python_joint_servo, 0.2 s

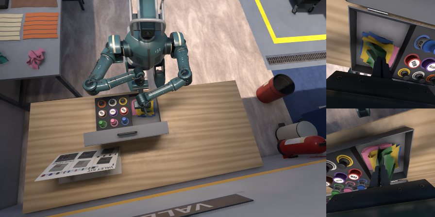R joints 93 31 -86 137 79 -96 104, 326 -77 148, 30 1 -95, 0 100 1, 4. L joints 105 -2 -103 75 113 -84 -106, 432 -78 148, -9 2 -100, 1 -100 -2, 2. Torso joints 364. Base. Camera 815 -105 1287, -30 14 -94, 15 98 10
right.servo_j([1.620, 0.548, -1.497, 2.386, 1.377, -1.676, 1.817])
right.gripper.move(0.004)
left.servo_j([1.834, -0.037, -1.799, 1.308, 1.971, -1.464, -1.856])
left.gripper.move(0.002)
torso.move(0.364)
base.move(0.000, 0.000, 0.000)

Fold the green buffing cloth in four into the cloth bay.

right.servo_j([1.590, 0.619, -1.519, 2.421, 1.328, -1.651, 1.784])
left.servo_j([1.806, -0.089, -1.804, 1.252, 1.954, -1.456, -1.856])
left.gripper.move(0.003)
